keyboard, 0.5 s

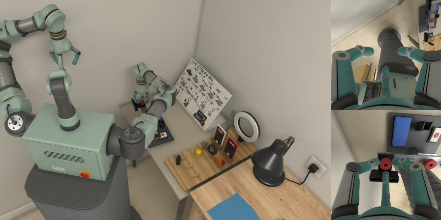R -79 1169 1162, 1 100 0, -6 0 -100, 33, tips 0 -25 147, 21 12 146, -21 12 147. L -409 769 965, 0 100 -1, 83 1 56, 59, tips 0 38 139, 32 -19 139, -32 -19 139. Base. Camera 1340, 4 73 68, 100 -6 0

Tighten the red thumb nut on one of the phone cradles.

R> q59 index 1 1 1
